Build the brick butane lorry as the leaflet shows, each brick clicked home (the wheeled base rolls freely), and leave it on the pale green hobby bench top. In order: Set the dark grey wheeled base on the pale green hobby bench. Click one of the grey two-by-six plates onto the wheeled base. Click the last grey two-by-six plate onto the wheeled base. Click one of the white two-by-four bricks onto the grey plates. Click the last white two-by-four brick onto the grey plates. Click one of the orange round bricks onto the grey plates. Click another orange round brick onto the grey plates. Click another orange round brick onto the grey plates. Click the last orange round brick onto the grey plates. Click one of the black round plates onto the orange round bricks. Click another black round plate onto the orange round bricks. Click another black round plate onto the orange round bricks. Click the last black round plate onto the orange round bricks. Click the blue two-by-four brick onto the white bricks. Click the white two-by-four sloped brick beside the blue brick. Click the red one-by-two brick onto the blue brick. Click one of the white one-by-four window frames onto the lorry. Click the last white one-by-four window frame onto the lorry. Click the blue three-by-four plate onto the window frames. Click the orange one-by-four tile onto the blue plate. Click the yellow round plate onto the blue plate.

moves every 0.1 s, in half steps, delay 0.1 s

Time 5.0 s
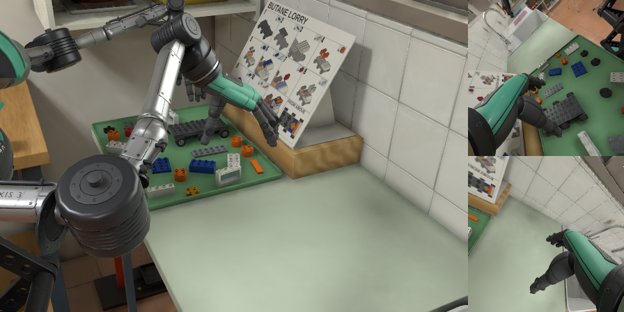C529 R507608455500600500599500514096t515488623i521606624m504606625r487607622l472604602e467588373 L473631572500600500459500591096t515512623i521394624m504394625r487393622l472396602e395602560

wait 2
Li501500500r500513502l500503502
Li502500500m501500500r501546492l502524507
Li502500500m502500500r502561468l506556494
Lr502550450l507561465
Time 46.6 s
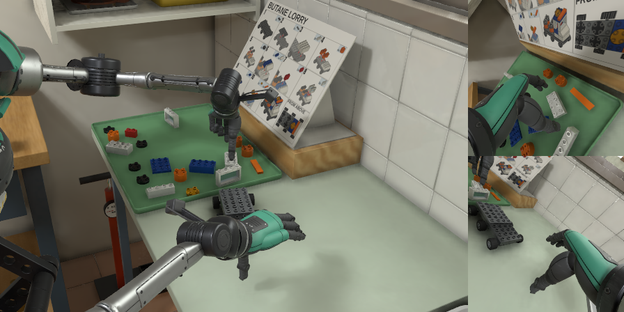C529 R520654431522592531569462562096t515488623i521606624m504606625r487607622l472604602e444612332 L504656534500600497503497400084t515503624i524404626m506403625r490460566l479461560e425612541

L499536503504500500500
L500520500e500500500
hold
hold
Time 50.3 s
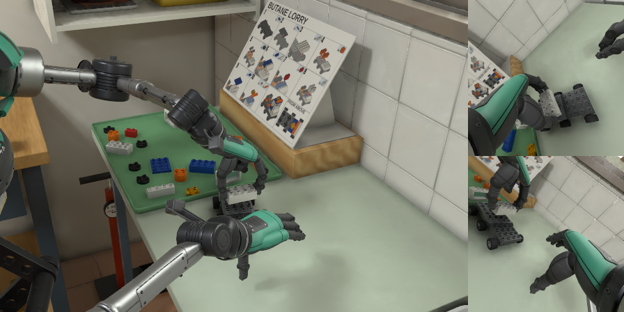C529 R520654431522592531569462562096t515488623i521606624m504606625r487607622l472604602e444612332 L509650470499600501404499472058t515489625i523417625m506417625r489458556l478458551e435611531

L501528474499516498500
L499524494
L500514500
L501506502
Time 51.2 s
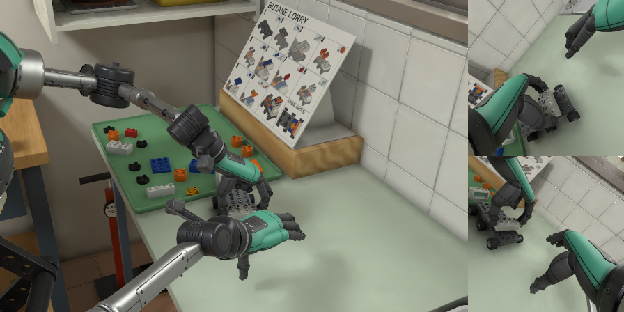C529 R520654431522592532569462562096t515488623i521606624m504606625r487607622l472604602e444612332 L510655465500600500401500483058t515489625i523417625m506417625r489458556l478458551e434613530

L499504505
L499504503
L498504501
L498504501
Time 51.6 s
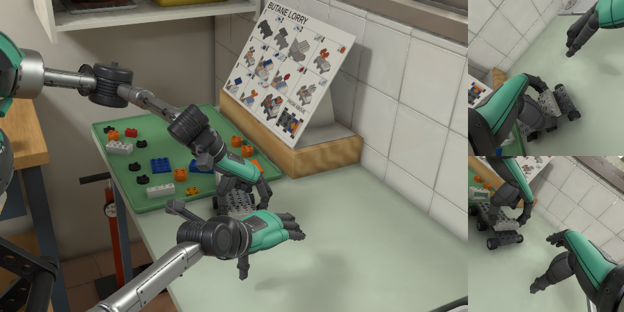C529 R520654431522592531569462562096t515488623i521606624m504606625r487607622l472604602e444612332 L509656466500600498401499484058t515489625i523417625m506417625r489458556l478458551e433614531

L500504500
L500504500
hold
hold
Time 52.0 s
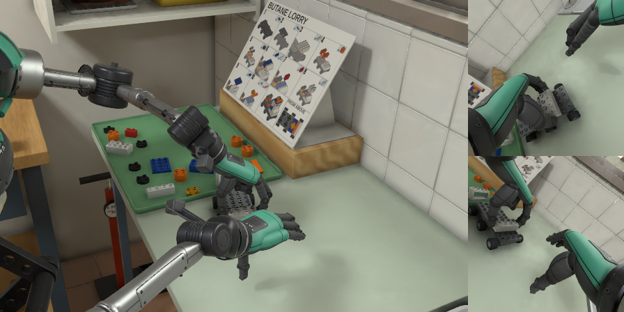C529 R520654431522592532569462562096t515488623i521606624m504606625r487607622l472604602e444612332 L509656466500600498401499484057t515489625i523417625m506417625r489458556l478458551e433614531

L500512500
L498520501
L498526501
L499532503
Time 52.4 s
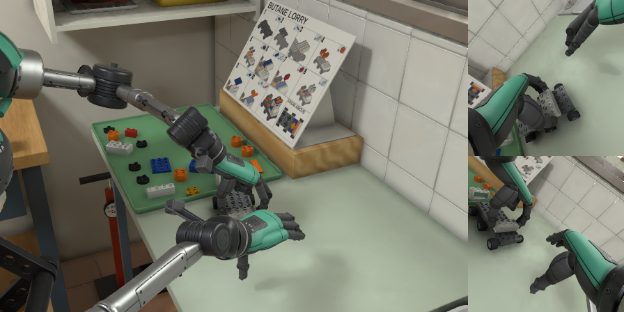C529 R520654431522592532569462562096t515488623i521606624m504606625r487607622l472604602e444612332 L509657466501600498401500484057t515489625i523417625m506417625r489458556l478458551e433615531

L501532502500500507500
L499526503501500509500
L499526503500500507500
L498524501
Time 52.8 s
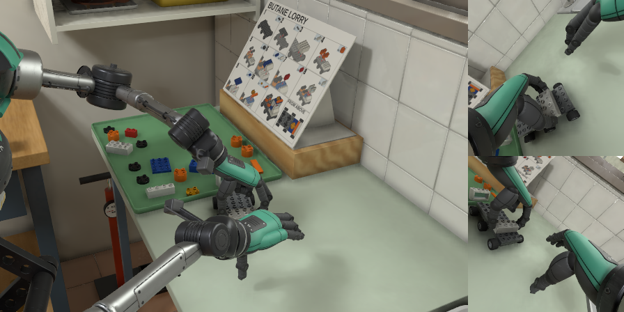C529 R520654431522592532569462562096t515488623i521606624m504606625r487607622l472604602e444612332 L510658466499600498401498484057t515490624i523417625m506418624r489458556l478458551e433615530

L498516501
L497508502501500502500
L498502501502500499500
L498498501501500497500
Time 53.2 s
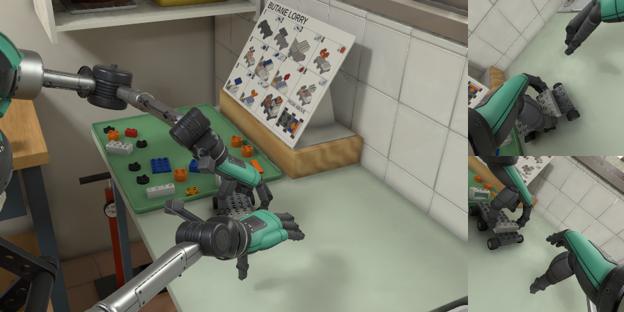C529 R520654431522592532569462562096t515488623i521606624m504606625r487607622l472604602e444612332 L509657466499600497401498484057t515490624i523417625m506418625r489458556l478458551e433615531

hold
L498498501
hold
hold
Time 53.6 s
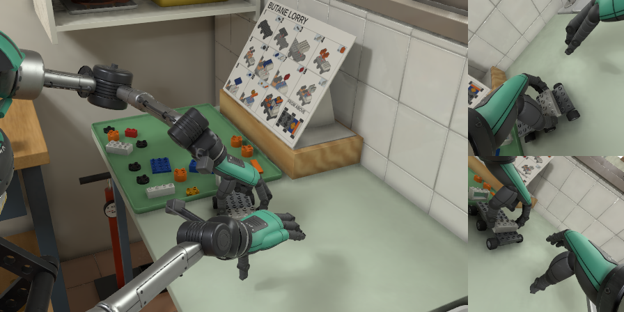C529 R520654431522592532569462562096t515488623i521606624m504606625r487607622l472604602e444612332 L509657466499600498401499484058t515490624i523417625m506417625r489458556l478458551e433615531

hold
Lt502472495i499514498m500514497
L500496500t500490500i500505500m500505500
Lt500501500i500499500m500499500
L498492501t500501500m500499500
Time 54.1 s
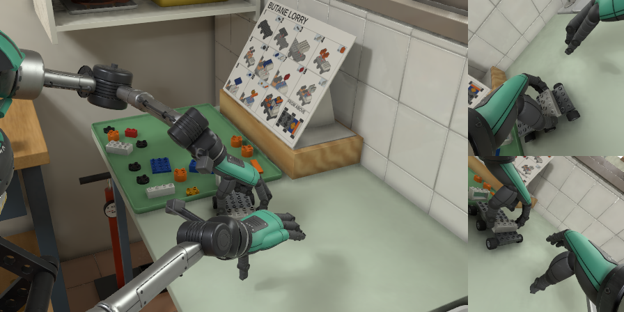C529 R520654431522592531569462562096t515488623i521606624m504606625r487607622l472604602e444612332 L509657466499600498401499484059t515491625i523417626m507417625r489458556l478458551e433615531

L495476503t500501500i500498500m500498500
L490458511500502500500t500501500i500498500m500498500e498478515
L467458534500506500500t500506500i500494500m500494500r500501501l500501501
L441472561500510500500t500510500i500489500m500489500r501503503
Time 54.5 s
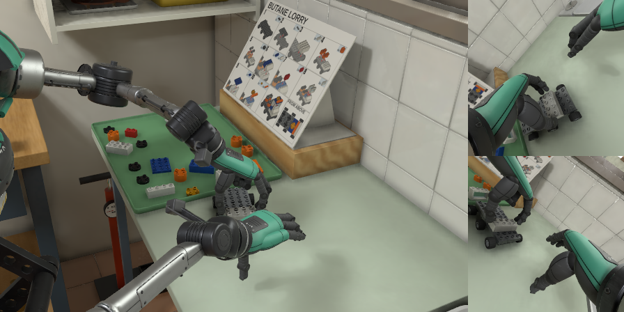C529 R521654431522592532569462562096t515488623i521606624m504606625r487607622l472604602e444612332 L508651467500600498401499485064t515493625i523414626m507414625r489458556l478458551e431611535

L423486578500510500500t500510500i500489500m500490500r500502506l501502505
L417496584500512500500t500506500i500494500r500501505l501501504
L416502582501512502500t500501500l501502504
L416504582501512502500r500500502l501501504
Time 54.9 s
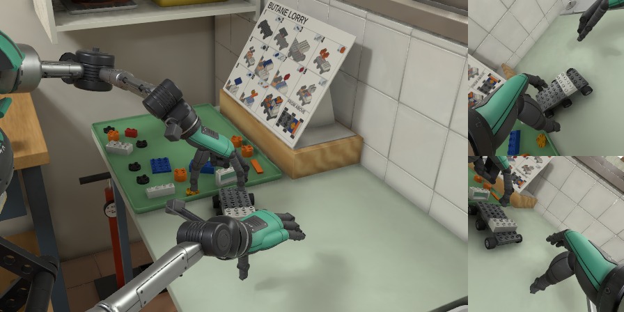C529 R520654431522592532569462562096t515488623i521606624m504606625r487607622l472604602e444612332 L492649483501600498400500493085t515504625i524403626m507404625r490460562l478460555e412608552

L416502582501512502500r500500502l501500504
L416504585501512502500r500500502
L416502585501512502500r500500502
L416504585501514502500r500500502
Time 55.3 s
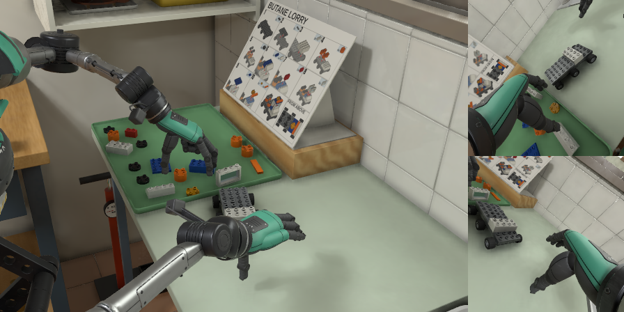C529 R520654431522592532569462562096t515488623i521606624m504606625r487607622l472604602e444612332 L475649500500600499400500501084t515503625i524403626m507403625r490460564l479461559e386598563

L417502584500514500500
L417502584500512500500e368414486
L417502584501510502500e373422471
L417502584501512502500e384426457
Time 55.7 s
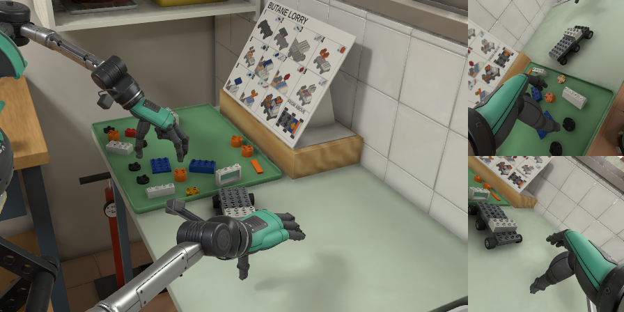C529 R520654431522592532569462562096t515488623i521606624m504606625r487607622l472604602e444612332 L457650517500600499401500510084t515503625i524403626m507403625r490460566l479461559e358580561

L416504585501512502500e398430447
L417502587501512502500e410438442
L417504587501512502500e420462443
L417504584501512502500e426490446
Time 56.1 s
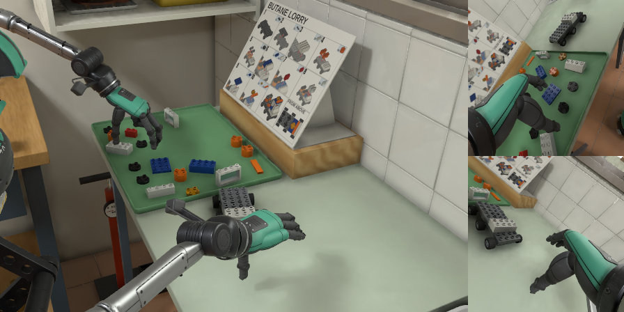C529 R520654431522592532569462562096t515488623i521606624m504606625r487607622l472604602e444612332 L440651535500600500402500519084t515503625i524403626m507403625r490460566l479461559e338568549

L417504584501512502500e429516451
L419508579501512502500
L432514566500512500500
L448522550500510500500
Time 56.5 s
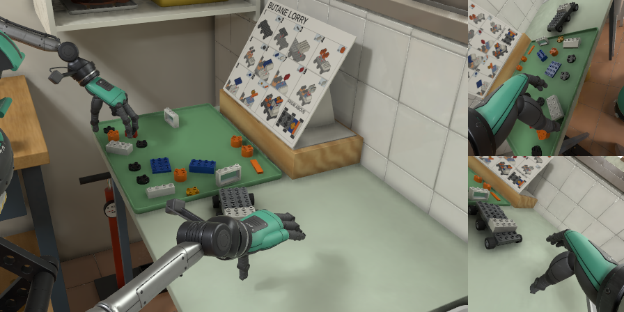C529 R520654431522592532569462562096t515488623i521606624m504606625r487607622l472604602e444612332 L423652551500600500404500526084t515503625i524403626m507403625r490460566l479461559e325573539

L471528526
L490530511
L498520501
hold
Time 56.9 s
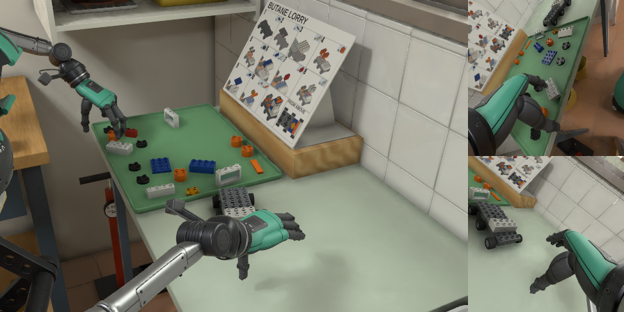C529 R520654431522592532569462562096t515488623i521606624m504606625r487607622l472604602e444612332 L418657556501600500404501529084t515503625i524403626m507403625r490460566l479461559e324576539

L500500500
hold
L500500500
L501506497
L501512495500498500500
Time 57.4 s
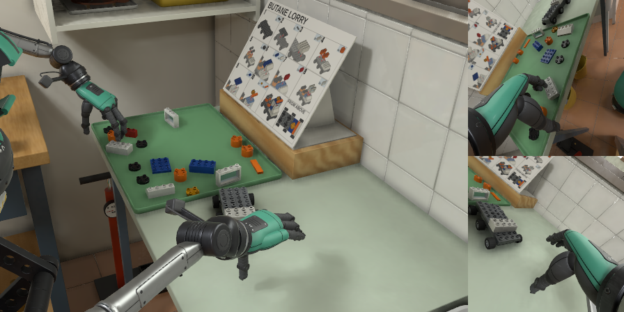C529 R520654431522592532569462562096t515488623i521606624m504606625r487607622l472604602e444612332 L418658557500600500404500529084t515503625i524403626m507403625r490460566l479461559e325576540

L501512495
L501508497
L507504503
L515502505
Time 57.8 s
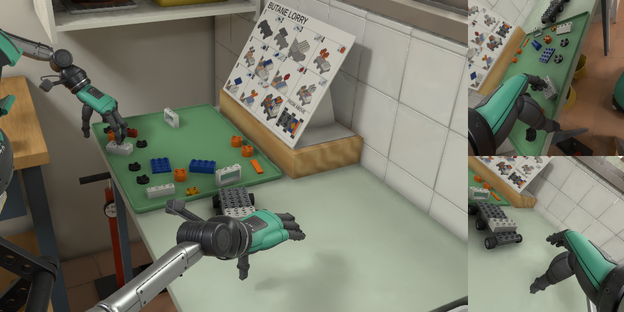C529 R520654431522592532569462562096t515488623i521606624m504606625r487607622l472604602e444612332 L418660556500600500404500529084t515503625i524403626m507403625r490460566l479461559e326576541

L519500508
L519498508
L512492504
L503484501
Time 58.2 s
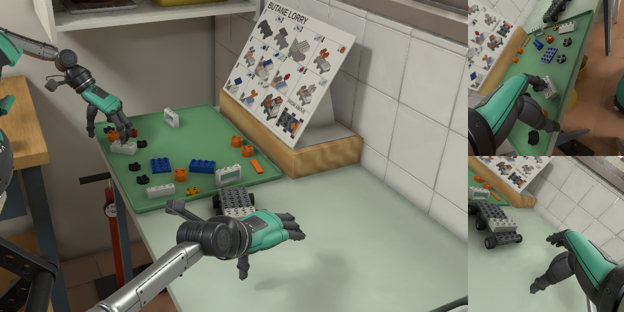C529 R520654431522592531569462562096t515488623i521606624m504606625r487607622l472604602e444612332 L422660557500600500404500529084t515503625i524403626m507403625r490460566l479461559e328576543

hold
L499494498
hold
hold
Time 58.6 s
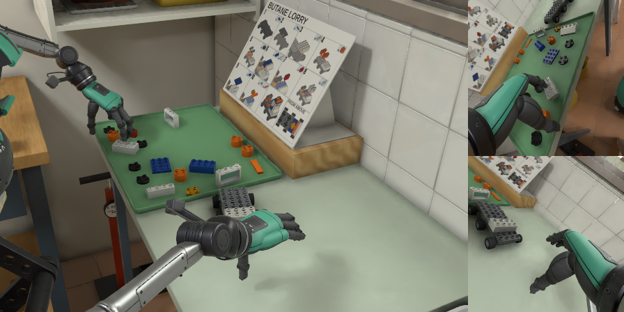C529 R520654431522592532569462562096t515488623i521606624m504606625r487607622l472604602e444612332 L422658557500600500404500529084t515503625i524403626m507403625r490460566l479461559e327576543

hold
hold
L511488496500498500500
L523478488500496500500
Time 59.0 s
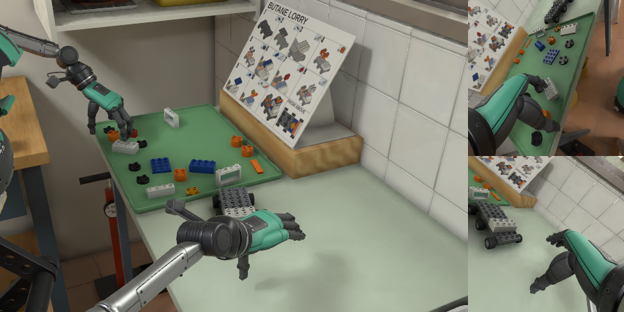C529 R520654431522592531569462562096t515488623i521606624m504606625r487607622l472604602e444612332 L423657557500600500404500528084t515503625i524403626m507403625r490460566l479461559e328576543

L542482477500494500500
L555498472500494500500
L547516477500494500500
L529528485
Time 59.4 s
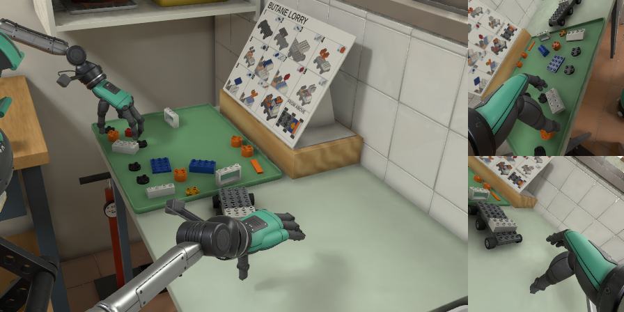C529 R520654431522592531569462562096t515488623i521606624m504606625r487607622l472604602e444612332 L431656553500600500403500525084t515503625i524403626m507403625r490460566l479461559e332573546

L510530494
L502526499501500497500
L497516499
hold
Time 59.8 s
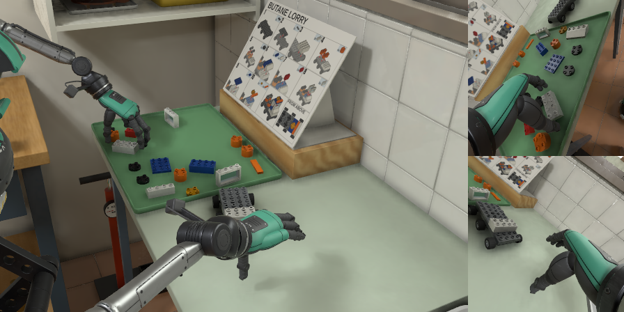C529 R520654431522592531569462562096t515488623i521606624m504606625r487607622l472604602e444612332 L433662551501600500403501524084t515503625i524403626m507403625r490460566l479461559e337574550

L500500500
hold
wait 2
L500506500t500496500i500504500m500505500
L498510501
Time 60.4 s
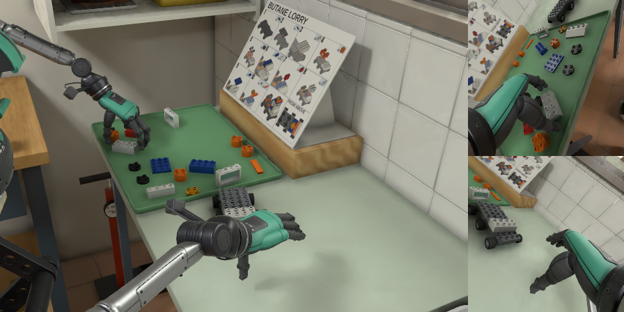C529 R520654431522592532569462562096t515488623i521606624m504606625r487607622l472604602e444612332 L433663551501600500403501523083t515502625i523404626m507404625r490460566l479461559e338574550

L498508501500502500500i500504500m500505500
Lt500497500i500504500m500505500
Lt500497500m500505500
Lt500497500i500504500m500505500
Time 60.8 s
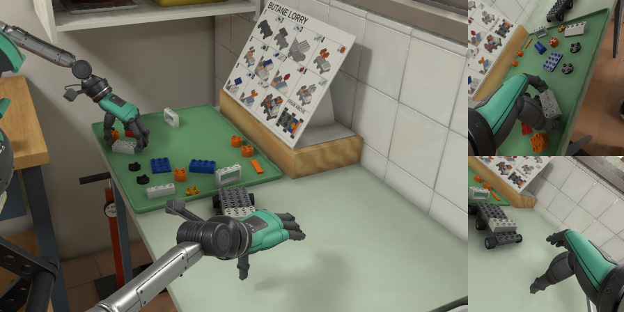C529 R520654431522592531569462562096t515488623i521606624m504606625r487607622l472604602e444612332 L433664552501600500403501524072t515497625i523410626m507411625r490460566l479461559e338574551

Lt500497500i500504500m500505500
Lt500497500m500505500
Lt500497500i500504500m500505500
Lt500497500i500504500m500505500
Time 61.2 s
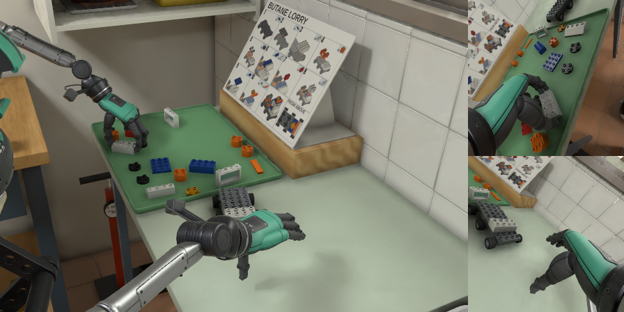C529 R520654431522592532569462562096t515488623i521606624m504606625r487607622l472604602e444612332 L433664552501600500403501524064t515494625i523414626m507416625r490460566l479461559e338574551

L500500500t500501500i500504500m499500500
Li500504500m500499500
Li500504500
Li501500500
L499498498t501487500i500505500m500506499r500500499l500500499
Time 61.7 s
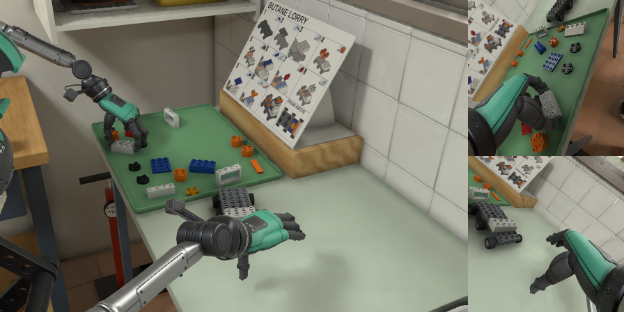C529 R520654431522592532569462562096t515488623i521606624m504606625r487607622l472604602e444612332 L433664552501600500403501524063t515496625i523419626m506417625r490460566l479461559e338575551

L503482493t501473498i499511499m500513498r500500497l500500497
L512466486500498500500t502464494i498517497m499517496
L533464462500494500500t502466494i498518497r500500497
L553472436500492500500t502465493i499519496m499518495r500500497l501499498
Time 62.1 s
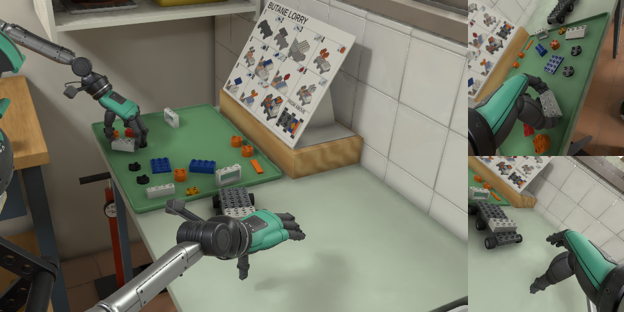C529 R520654431522592531569462562096t515488623i521606624m504606625r487607622l472604602e444612332 L434660550501600500403501524058t515492625i524419626m506419625r490460563l479461557e338573550

L566480419500492500500l501499498e552502529
L572486413498492501500i499519497r500500497l501499498e559528537
L572488413497490499500m500517496r500499497l500500498e569546538
L572488413499488498500e578556537
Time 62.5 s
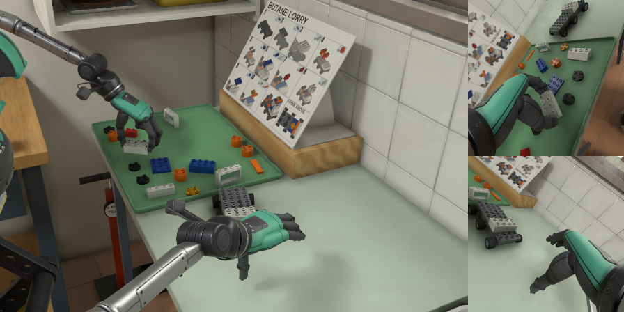C529 R520654431522592531569462562096t515488623i521606624m504606625r487607622l472604602e444612332 L448656533499600500402499518058t515492625i524420625m506420625r490460560l479460554e351576558

L570486414499488498500r500499498l500500498
L571488411499490498500
L572488413500490500500
L572490413500488500500r500499499l500499499
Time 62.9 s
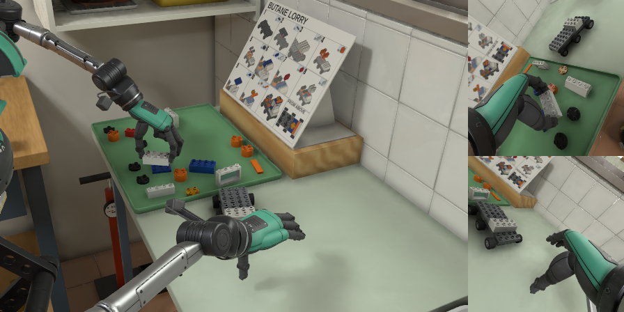C529 R520654431522592531569462562096t515488623i521606624m504606625r487607622l472604602e444612332 L463653515500600500401500510058t515492625i524420625m506419625r490459558l479460552e372590564

L569490412500490500500
L569490412499490498500
L569488412499490498500r499499499l500499499e623552464
L569488412500490500500e621542453
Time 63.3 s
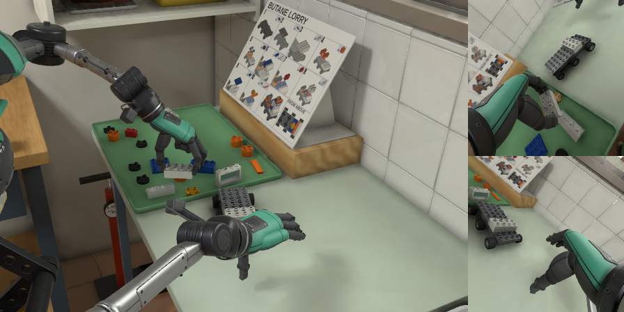C529 R520654431522592531569462562096t515488623i521606624m504606625r487607622l472604602e444612332 L478651498500600499400500502058t515492625i524420625m506419625r490458557l478459552e397603560

L569488412500490500500e617534442
L568490411500492500500
L569490412500492500500
L567490413499490498500
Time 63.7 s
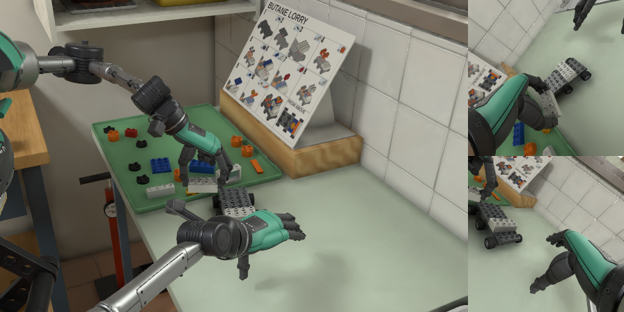C529 R521654431522592531569462562096t515488623i521606624m504606625r487607622l472604602e444612332 L493649480499600499400499496058t515492625i524420625m506419625r489458556l478458551e421609546

L567490413501490497500
L565496417502492499500
L554504431500492500500e554498426
L539516449499494498500e534500447
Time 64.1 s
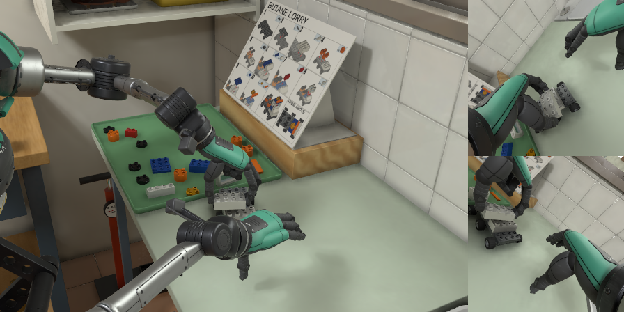C529 R520654431522592531569462562096t515488623i521606624m504606625r487607622l472604602e444612332 L507648462498600500401498489058t515492625i524420625m506419625r489458556l478458551e436611529

L521524473
L505534492
L501524502
L498514501
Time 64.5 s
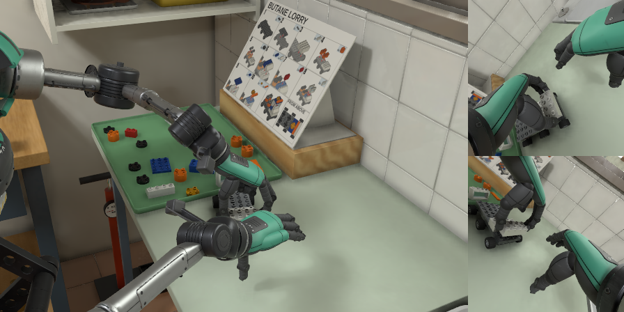C529 R520654431522592532569462562096t515488623i521606624m504606625r487607622l472604602e444612332 L511653457499600500401499487058t515492625i524420625m506419625r489458556l478458551e438612525

hold
hold
L500500500
hold
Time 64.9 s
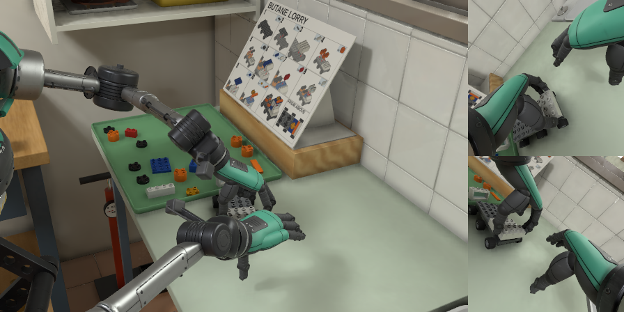C529 R520654431522592532569462562096t515488623i521606624m504606625r487607622l472604602e444612332 L511654457499600499401499487058t515492625i524420625m506419625r489458556l478458551e438613525

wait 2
L499500503503498501500
L497502507
L499504505503498501500
L500504504
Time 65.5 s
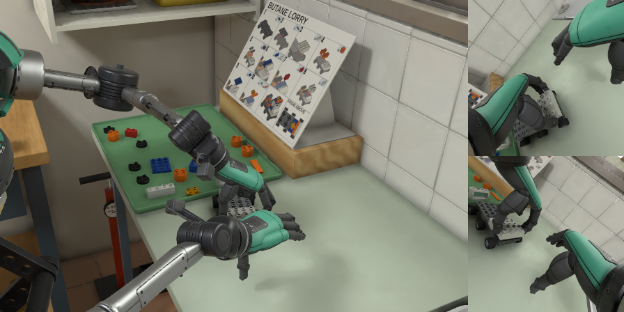C529 R520654431522592532569462562096t515488623i521606624m504606625r487607622l472604602e444612332 L510655458499600501401499486058t515492625i524420625m506419625r489458556l478458551e438613525

L499502503
L498502501
L499504498
L499506498
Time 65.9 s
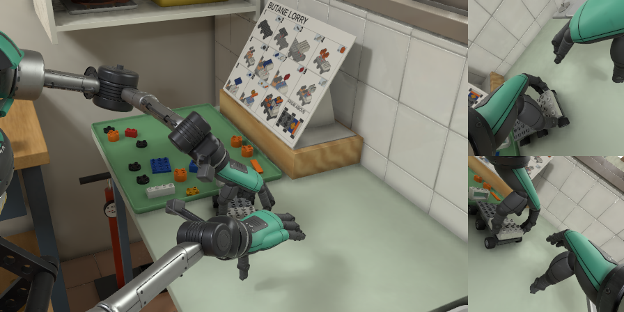C529 R520654431522592532569462562096t515488623i521606624m504606625r487607622l472604602e444612332 L510656459499600501401499485058t515492625i524420625m506419625r489458556l478458551e437613525

L500504500
hold
hold
hold
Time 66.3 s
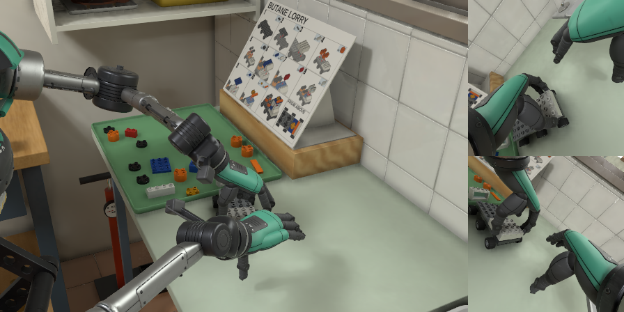C529 R520654431522592532569462562096t515488623i521606624m504606625r487607622l472604602e444612332 L510656458499600501401499485058t515492625i524420625m506419625r489458556l478458551e437613525

L500512500
L500522500
L498526501t504464493r500499500
L499532503
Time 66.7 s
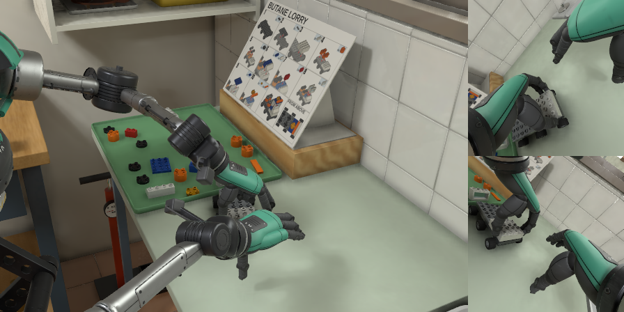C529 R520654431522592532569462562096t515488623i521606624m504606625r487607622l472604602e444612332 L510657458500600501401500485057t515492624i524420625m506420625r490457556l478458551e437614525

L499528503499500505500
L499526503501500509500
hold
L498524501500500504500
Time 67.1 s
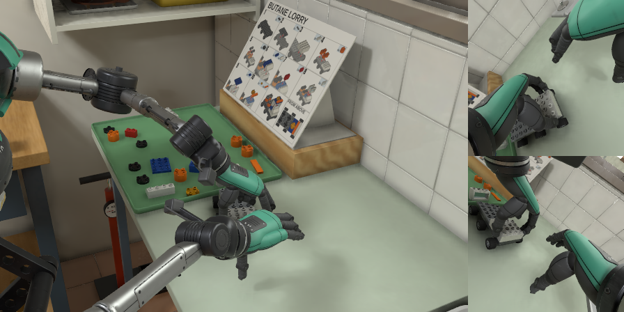C529 R520654431522592532569462562096t515488623i521606624m504606625r487607622l472604602e444612332 L511658458498600500401498486057t515493624i524420625m506420624r490457556l478458551e438614524

L498516504
L498508504500500500500
L497502502502500499500
L498498501501500497500
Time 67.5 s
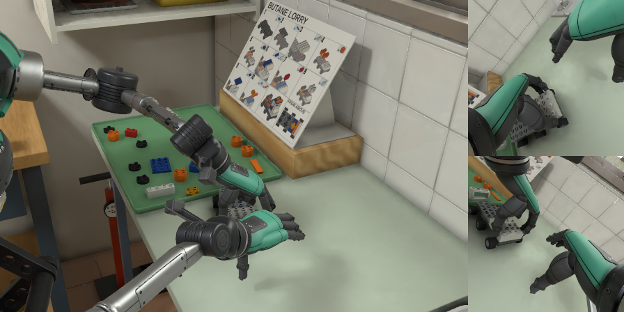C529 R520654431522592532569462562096t515488623i521606624m504606625r487607622l472604602e444612332 L511657458498600500401498486058t515493624i524420625m506420624r490457556l478458551e437614525

L498498501
Lt502464494i498517497
hold
hold
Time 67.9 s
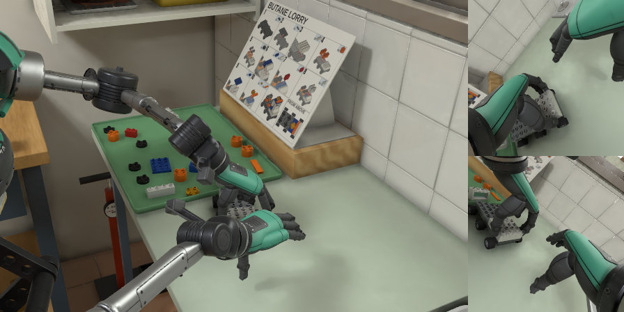C529 R520654431522592532569462562096t515488623i521606624m504606625r487607622l472604602e444612332 L510657459499600500401499486058t515492624i524420625m506420625r490457556l478458551e437614525

hold
hold
L499498498t501481498i499509499m500509498
Lt501500500i500501500m500501500
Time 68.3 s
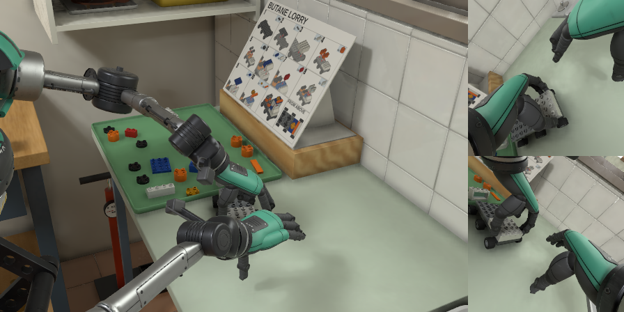C529 R520654431522592532569462562096t515488623i521606624m504606625r487607622l472604602e444612332 L510657458499600500401499486058t515493624i523420625m506420625r490457556l478458551e437614525

L498496501t500501500i500499500m500499500
L498494501t500501500i500498500m500498500
L500486500t500501500i500498500m500498500
L500478500t500502500i500497500m500497500
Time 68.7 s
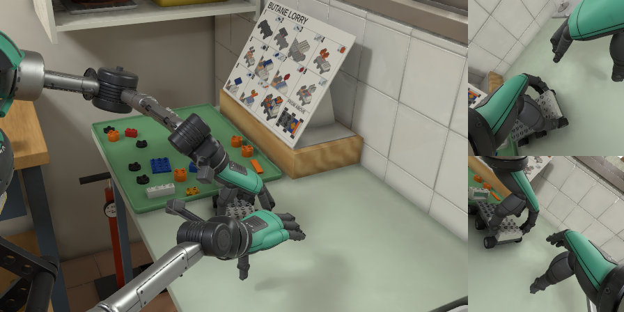C529 R520654431522592531569462562096t515488623i521606624m504606625r487607622l472604602e444612332 L510656459499600500401499486063t514496624i524418625m506417625r490457556l478458551e437614525

L500472500t501505500i500493500m500493500r500502503l501502502e505482501
L500474500t501502500r500501503l500501503
L500482500t500499500r500502507l501502506
Ll500501504
